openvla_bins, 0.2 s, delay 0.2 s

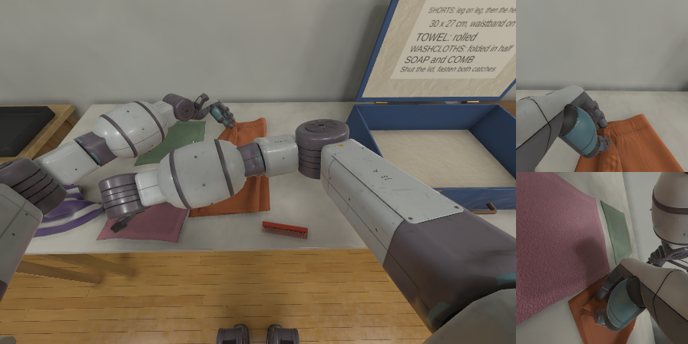R -209 87 642, 58 43 69, -37 -62 69, 24, tips 21 36 153, 30 80 155, 6 80 155. L -127 -228 868, 64 44 62, 6 78 -62, 19, tips 21 -38 153, 30 -78 154, 6 -78 154. Base. Head 0 54. Camera 622, 0 -58 -81

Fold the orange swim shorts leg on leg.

127 128 128 128 128 128 81 128 123 128 128 133 128 128 133 128 127 128 128 128 128 128 75 128 134 128 128 123 128 128 122 128 128 128 128 128 128
